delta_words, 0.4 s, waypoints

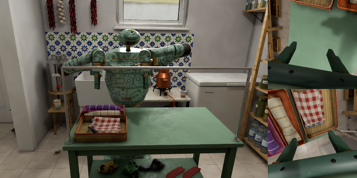R -226 347 1125, 1 94 -34, 4 -34 -94, 80. L 81 344 1141, 2 94 -33, -4 33 94, 80. Base. Camera 596, 0 30 95, 100 -2 0

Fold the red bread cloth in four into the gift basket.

done
